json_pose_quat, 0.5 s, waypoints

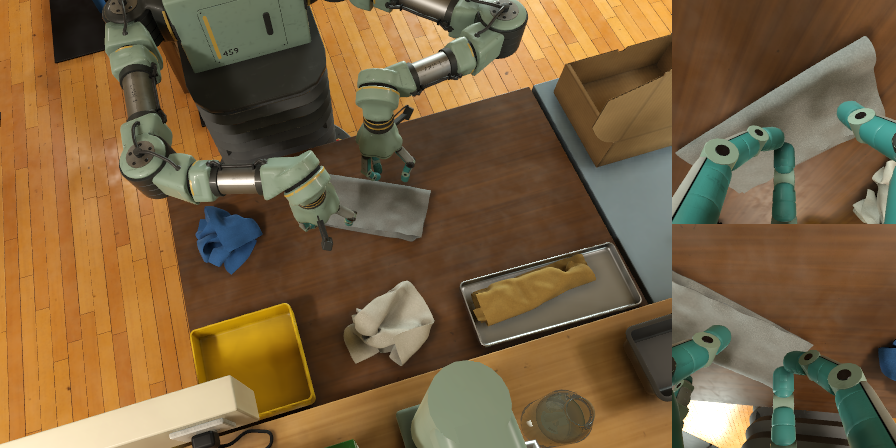R 501 48 919, -15 9 -98, -48 -87 0, 33, tips 0 -56 147, 7 4 147, -8 4 147. L 416 198 879, 17 -5 -99, 50 86 4, 33, tips 0 56 147, 8 -4 147, -7 -4 147. Base. Camera 1003 17 1953, -42 5 -91, 27 96 -7
{"right": {"position": [0.501, 0.048, 0.919], "rotation": [0.023, -0.964, 0.249, 0.085], "gripper": 0.033, "thumb": [0.000, -0.056, 0.147], "index": [0.007, 0.004, 0.147], "middle": [-0.008, 0.004, 0.147]}, "left": {"position": [0.416, 0.198, 0.879], "rotation": [0.086, 0.261, 0.962, -0.001], "gripper": 0.033, "thumb": [0.000, 0.056, 0.147], "index": [0.008, -0.004, 0.147], "middle": [-0.007, -0.004, 0.147]}, "base": [0.000, 0.000, 0.000]}

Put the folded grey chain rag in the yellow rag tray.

{"right": {"position": [0.501, 0.048, 0.920], "gripper": 0.032, "middle": [-0.007, 0.004, 0.147]}, "left": {"position": [0.396, 0.191, 0.883], "rotation": [0.084, 0.247, 0.965, -0.021], "gripper": 0.032, "index": [0.006, -0.004, 0.146]}}
